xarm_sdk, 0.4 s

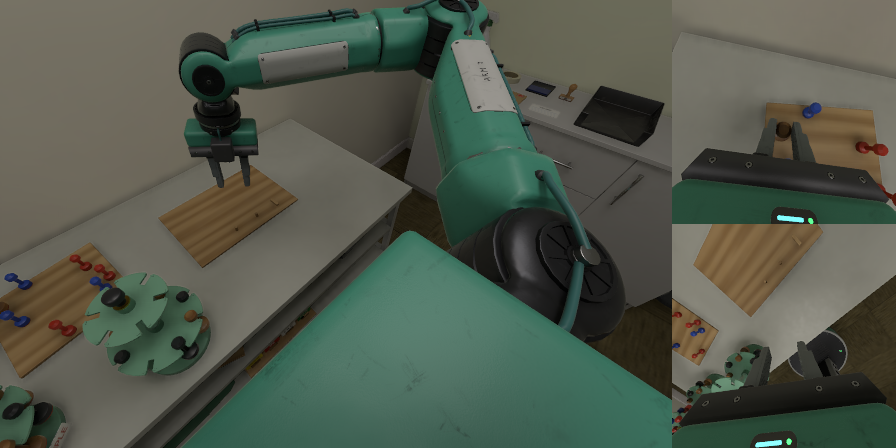R 545 -208 306, 7 8 -99, -55 -83 -11, 39. L 868 333 94, 57 1 -82, 3 -100 0, 22. Base. Camera 111 -54 676, 44 -45 -78, -71 -70 0
right.set_servo_cartesian([545.3, -207.7, 305.9, -173.8, -0.7, -33.9])
right.set_gripper_position(300)
left.set_servo_cartesian([868.0, 332.7, 94.4, 179.7, -35.0, 2.0])
left.set_gripper_position(172)
base.move(0.0, 0.0, 0.0)

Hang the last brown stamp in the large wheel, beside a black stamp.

right.set_servo_cartesian([544.9, -207.7, 306.1, -173.8, -0.7, -33.9])
left.set_servo_cartesian([833.5, 288.9, 169.9, 179.8, -35.0, -4.9])
left.set_gripper_position(135)
base.move(0.0, -0.1, 0.0)
